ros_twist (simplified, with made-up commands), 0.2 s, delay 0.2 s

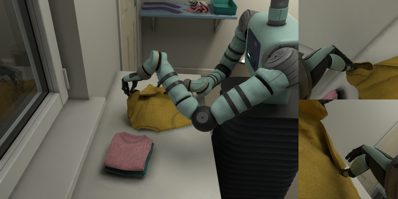R 470 -81 842, 67 -23 -71, 67 -23 71, 35, tips 12 15 104, 18 63 105, 3 64 105. L 611 95 929, 14 1 -99, -99 -1 -14, 0, tips 11 -31 106, 16 -40 105, 5 -38 106. Base. Camera 450 1002 1542, 6 -81 -58, -100 -8 1

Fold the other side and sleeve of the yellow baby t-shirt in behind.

right_twist: {linear: {x: 0.049, y: 0.030, z: -0.015}, angular: {x: -0.01, y: -0.01, z: -0.39}}
right_gripper: {position: 0.036}
right_thumb: {thumb_x: 0.000, thumb_y: 0.000, thumb_z: 0.000}
right_index: {index_x: 0.000, index_y: 0.000, index_z: 0.000}
right_middle: {middle_x: 0.000, middle_y: 0.000, middle_z: 0.000}
left_twist: {linear: {x: 0.000, y: 0.000, z: 0.000}, angular: {x: 0.00, y: 0.00, z: 0.00}}
left_gripper: {position: 0.000}
left_thumb: {thumb_x: 0.000, thumb_y: 0.000, thumb_z: 0.000}
left_index: {index_x: 0.000, index_y: 0.000, index_z: 0.000}
left_middle: {middle_x: 0.000, middle_y: 0.000, middle_z: 0.000}
cmd_vel: {linear: {x: 0.000, y: 0.000}, angular: {z: 0.00}}
